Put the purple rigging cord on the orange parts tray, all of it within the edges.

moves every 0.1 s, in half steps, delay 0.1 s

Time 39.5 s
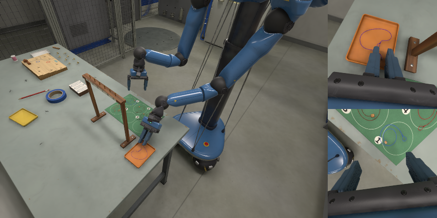C546 R469674462490598482405485473094e539643512 L486683368460565435415500552016e585633430

L511440517500500500531
L513430522
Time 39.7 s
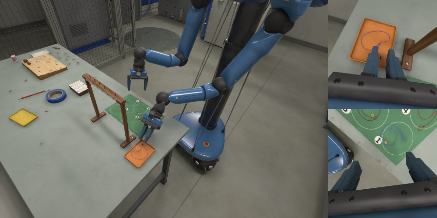C546 R469674462490598482405485473094e539643512 L487676370460565435415500552034e587635431

L513430522498500499528
L512436520
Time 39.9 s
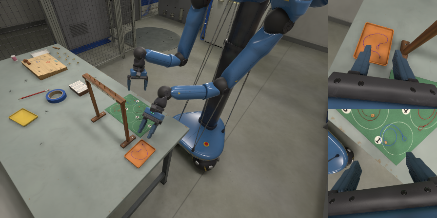C546 R469674462490598482405485473094e539643512 L489668373460565435415500552061e589636432

L510448516500500500509
L507464511
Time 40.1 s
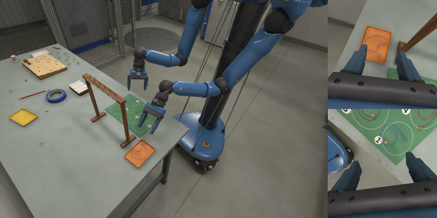C546 R469674462490598482405485473094e539643512 L490662375460565435415500553070e590636433

L505478507
hold
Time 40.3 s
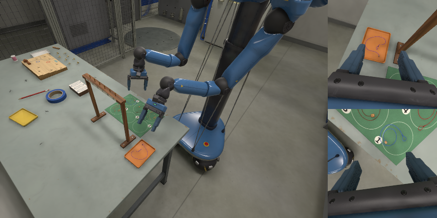C546 R469674462490598482405485473094e539643512 L490660376460565435415500553070e590636433

L500498500
hold
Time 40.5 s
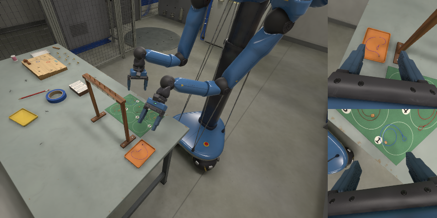C546 R469674462490598482405485473094e539643512 L490660376460565435415500552070e590636433

hold
hold
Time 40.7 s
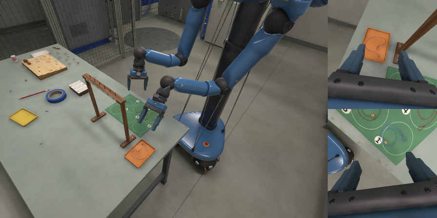C546 R469674462490598482405485473094e539643512 L490660376460565435415500552070e590636433

hold
hold
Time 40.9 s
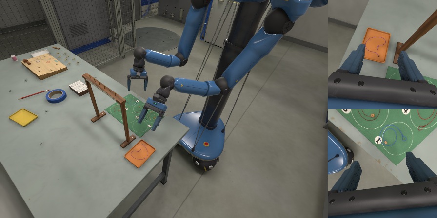C546 R469674462490598482405485473094e539643512 L490660376460565435415500552070e590636433

hold
hold
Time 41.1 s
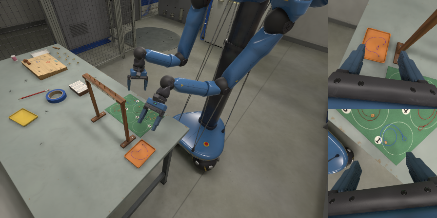C546 R469674462490598482405485473094e539643512 L490660376460565435415500552070e590636433

hold
hold
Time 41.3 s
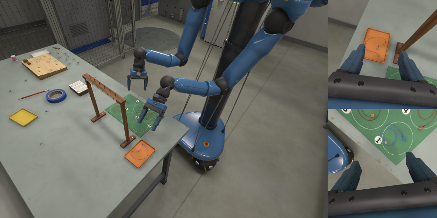C546 R469674462490598482405485473094e539643512 L490660376460565435415500552070e590636433

hold
hold
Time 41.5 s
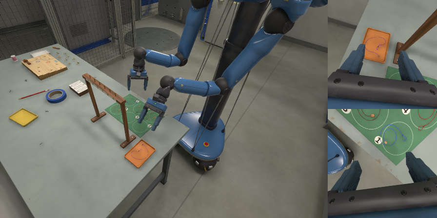C546 R469674462490598482405485473094e539643512 L490660376460565435415500552070e590636433

hold
hold
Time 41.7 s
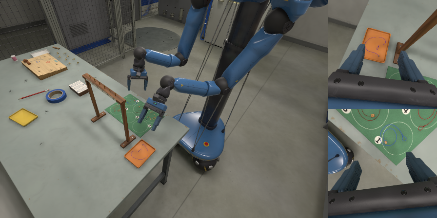C546 R469674462490598482405485473094e539643512 L490660376460565435415500552070e590636433

hold
hold
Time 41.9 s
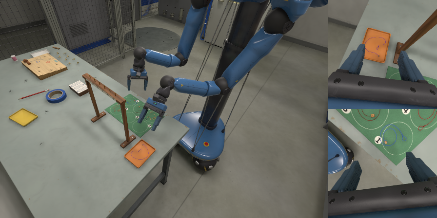C546 R469674462490598482405485473094e539643512 L490660376460565435415500552070e590636433

hold
hold
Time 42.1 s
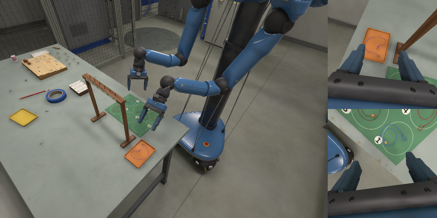C546 R469674462490598482405485473094e539643512 L490660376460565435415500552070e590636433

hold
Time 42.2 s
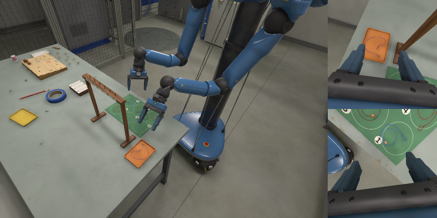C546 R469674462490598482405485473094e539643512 L490660376460565435415500552070e590636433

hold
hold
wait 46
done
